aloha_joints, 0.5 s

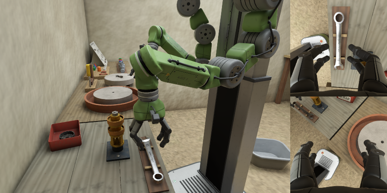R joints 31 -34 21 145 155 148 169, 328 -192 185, 46 35 -82, 50 -86 -9, 126, tips 18 -74 147, 18 74 147, -18 74 147, -18 -74 147. L joints 4 -15 62 61 124 142 -72, 473 228 83, -4 1 -100, 98 -20 -5, 49, tips 19 32 146, 18 -33 147, -18 -33 147, -18 33 146. Torso joints 741. Base. Camera 670 680 425, -35 -87 -36, -93 37 -1
[0.070, -0.270, 1.088, 1.061, 2.157, 2.484, -1.252, 0.39, 0.019, 0.032, 0.146, 0.018, -0.033, 0.147, -0.018, -0.033, 0.147, -0.018, 0.033, 0.146, 0.549, -0.590, 0.361, 2.525, 2.704, 2.587, 2.955, 1.00, 0.018, -0.074, 0.147, 0.018, 0.074, 0.147, -0.018, 0.074, 0.147, -0.018, -0.074, 0.147, 0.741, 0.000, 0.000, 0.000]

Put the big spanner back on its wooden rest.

[0.070, -0.300, 1.248, 0.990, 2.046, 2.623, -1.362, 0.39, 0.019, 0.032, 0.146, 0.018, -0.033, 0.147, -0.018, -0.033, 0.147, -0.018, 0.033, 0.146, 0.549, -0.591, 0.361, 2.525, 2.704, 2.587, 2.955, 1.00, 0.018, -0.074, 0.147, 0.018, 0.074, 0.147, -0.018, 0.074, 0.147, -0.018, -0.074, 0.147, 0.741, 0.000, 0.000, 0.000]
